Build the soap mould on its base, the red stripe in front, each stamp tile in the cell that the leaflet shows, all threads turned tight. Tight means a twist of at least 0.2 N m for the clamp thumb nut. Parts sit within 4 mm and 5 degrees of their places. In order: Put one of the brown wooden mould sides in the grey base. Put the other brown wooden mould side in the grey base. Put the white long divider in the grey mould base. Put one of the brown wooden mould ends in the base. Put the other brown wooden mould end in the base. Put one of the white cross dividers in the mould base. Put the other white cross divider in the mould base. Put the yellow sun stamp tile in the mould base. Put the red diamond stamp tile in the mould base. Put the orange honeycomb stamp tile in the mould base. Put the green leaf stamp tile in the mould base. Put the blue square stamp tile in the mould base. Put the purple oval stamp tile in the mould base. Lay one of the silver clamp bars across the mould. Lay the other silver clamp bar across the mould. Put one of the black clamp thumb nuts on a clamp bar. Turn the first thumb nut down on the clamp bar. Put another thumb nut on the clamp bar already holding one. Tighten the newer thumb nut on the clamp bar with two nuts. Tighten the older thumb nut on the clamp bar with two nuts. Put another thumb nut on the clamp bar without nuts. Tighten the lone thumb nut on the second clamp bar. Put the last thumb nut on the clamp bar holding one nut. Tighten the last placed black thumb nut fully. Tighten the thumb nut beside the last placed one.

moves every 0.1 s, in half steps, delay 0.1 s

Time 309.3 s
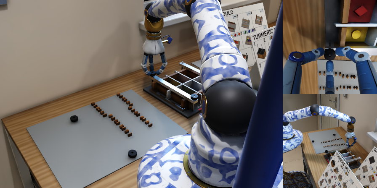C533 R515641518501600500518500402028t500478646i520511646m480511646e543552447

Rt500504500m499501500
Rt500507497i490494495m511494495
R500500500502502500500t500515491i480488487m521488487
R500500498502516502500t500515492i481489488m521488488
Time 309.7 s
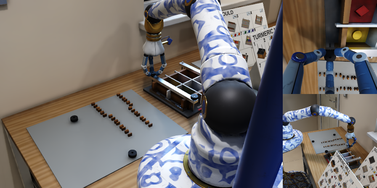C533 R514642518501600501518501402022t500482646i516510646m483510646e543552447

R500500500500536502500t500513494i483490490m519490490
R500498500500566500500t500516492i480489488m521488488
R500498500500594500500t500515492i480491488m519488488
R500500500500608500500t500516491i478490487m520486487
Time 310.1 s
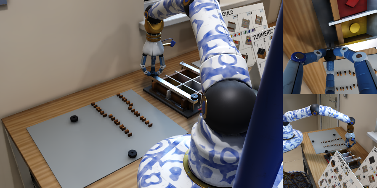C533 R514643518501600501483501402020t500482646i517508645m485510645e542551447

R500498500500612502500t500518490i475489485m522485485
R500498500500612500500t500521489i472488482m525483482
R500498500500612500500t500522487i470487480m526482480
R500498500500612500500
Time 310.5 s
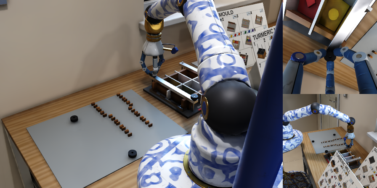C533 R514643518501600501417501445019t500483645i517508645m485510645e538550446

R500498500500612502500
R500498500500612502500
R500498500500612500500
R500498500500612500500
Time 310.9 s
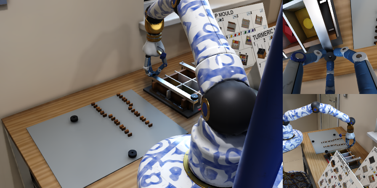C533 R515643518500600501403500523019t500483645i517508645m485510645e534549445

R498498500500612500500i469487479m526481480
R498498500500612500500t500522487
R500498502502612500500
R500498502502612500500
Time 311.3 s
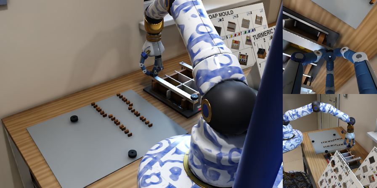C533 R514643518500600500441500581019t500483645i516508645m485509645e529549444

R500498502500610502500t500525485i467486476m529480477
R500498502500610502500t500526484i466485475m530479475
R500498502502612500500i466485474m531479475
R500498500502612500500
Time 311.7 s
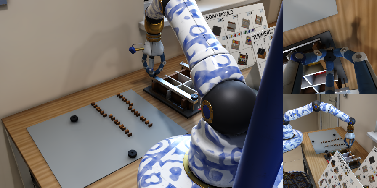C533 R514643518500600501528499596019t500483645i516508645m484509645e525550443

R502498500500612500500
R502498502500612502500
R502498500500610500500
R500498500502594500500
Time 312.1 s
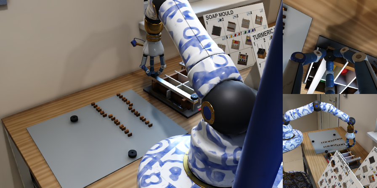C533 R514643518500600501589500546019t500483645i515508645m484509645e520551442

R500498500500578500500
R500498500500570500500t500524486i469487478m529481478
R502498500500570500500t500519490i474490484m522483484
R502498500502570500500t500518491i475491485
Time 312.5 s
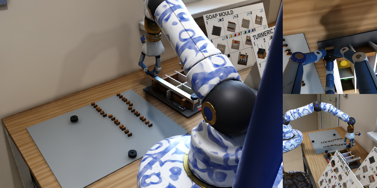C533 R514643518500600501600500490019t500483645i516508645m484509645e517552442

R500498500502566500500t500521488i471489481m525482481
R500498500500556500500t500520489i473490483m524482483
R500500500500546500500t500523487i470488480m527481480
R500500500500542500500t500525485i467486476m529479476
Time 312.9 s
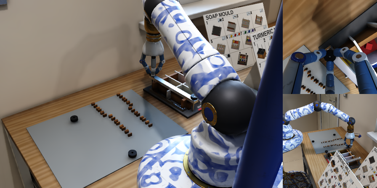C533 R514643518500600501586500448019t500482645i516508645m484509645e515553441

R500500500500538500500t500526484i466486474m531478474
R500500500500530500500m530477474
R502500500500520500500i465487474
R502500500500514500500
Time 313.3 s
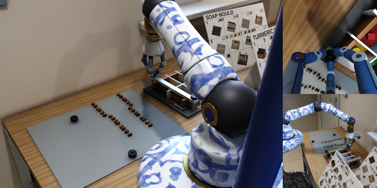C533 R514643518500600501571500429019t500483645i516507645m486511645e514554441

R502500500500514500500
R500500500500514500500i464488474m528475474
R500500500500514500500
R500500500500516500500
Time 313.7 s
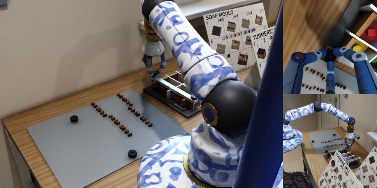C533 R514643518500600501564500423019t500483645i516507645m486510645e514554441

R500500500500516500500
R502500500500514500500
R502500500500514500500i463489474m528474475
R500500500500514500500
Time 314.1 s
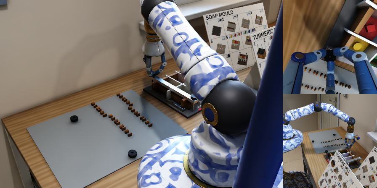C533 R514643518500600501556500417019t500483645i516507645m485510645e513554441

R500500500500514500500
R500500500500516500500
R500500500500516500500
R500500500500516500500i463490473m527473474
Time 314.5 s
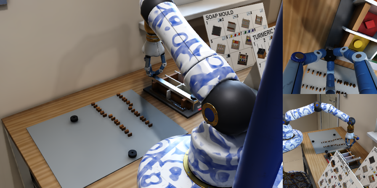C533 R514643518500600501548500412019t500483645i516507645m485510645e513554441

R500500500500496500500
hold
hold
hold
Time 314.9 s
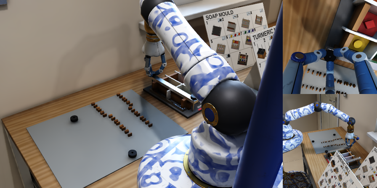C533 R514643518500600501549500413019t500483645i516508645m485509645e513555441

hold
Rt500515493i477493488m518485488
Rt500501499i497499499m502498499
Rt500499500i500501500m499500500
R500500500t500499500i500501500m499500500
Rt500499500i500501500m498500500
Rt500498500i501502500m498500500
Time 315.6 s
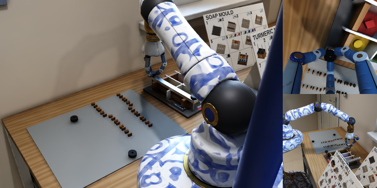C533 R514643518500600501549500413025t500480646i519509646m482512646e513554441

Rt500497499i501502499
Rt500498500
Ri501501500m499500500
Rt500499501i502501501m498501500
R500494500t500498501i502502501m497501500
R498480498500498500500t500498501i502502501m498501501
